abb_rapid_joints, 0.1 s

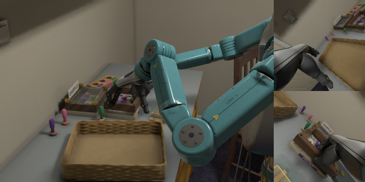R joints 53 28 -62 60 34 -35 28, 644 -221 850, 16 0 -99, 96 21 16, 12, tips 16 34 123, 24 61 125, 7 60 125. L joints 44 43 -32 123 37 -98 45, 478 233 1056, 0 0 -100, -100 0 0, 96, tips 15 12 123, 21 -106 124, 4 -106 125. Torso joints 377. Base. Camera 68 1084 1547, 37 -83 -42, -91 -41 -1
T_ROB_R: MoveAbsJ [53.3,27.9,-62.2,60.4,34.3,-34.6,27.7], vmax, fine, tool0;
T_ROB_R: g_MoveTo 11.6;
T_ROB_R: Set_thumb [16.3,33.7,123.4];
T_ROB_R: Set_index [23.7,60.8,125.2];
T_ROB_R: Set_middle [6.8,59.9,124.8];
T_ROB_L: MoveAbsJ [44.3,42.6,-32.4,123.2,37.1,-97.7,45.0], vmax, fine, tool0;
T_ROB_L: g_MoveTo 96.0;
T_ROB_L: Set_thumb [15.2,12.0,123.1];
T_ROB_L: Set_index [21.2,-105.7,124.2];
T_ROB_L: Set_middle [4.1,-106.2,125.3];
Set_torso [376.8];
Set_base [0.0,0.0,0.0];

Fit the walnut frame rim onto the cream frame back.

T_ROB_R: MoveAbsJ [52.9,27.5,-62.2,59.4,33.8,-33.5,27.6], vmax, fine, tool0;
T_ROB_R: g_MoveTo 0.0;
T_ROB_R: Set_thumb [16.6,64.7,109.4];
T_ROB_R: Set_index [20.1,41.6,116.5];
T_ROB_R: Set_middle [5.1,41.5,114.0];
T_ROB_L: MoveAbsJ [44.2,42.6,-32.4,123.2,37.1,-97.7,45.1], vmax, fine, tool0;
Set_base [0.0,-0.1,0.0];
